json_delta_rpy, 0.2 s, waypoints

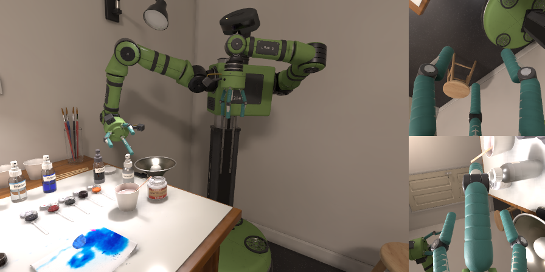R 276 -501 139, 90 34 -25, -3 -54 -84, 80. L 320 -138 253, 1 2 -100, -90 -44 -2, 70. Camera 1050 -419 353, -94 24 -23, 24 97 5

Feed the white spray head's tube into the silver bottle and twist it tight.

{"right": {"position": {"x": -3.2, "y": -1.2, "z": 8.2}, "rotation": {"roll": 0.3, "pitch": -0.4, "yaw": 0.1}}, "left": {"position": {"x": 0.1, "y": -0.4, "z": -0.1}, "rotation": {"roll": 0.1, "pitch": 0.0, "yaw": 0.0}}}
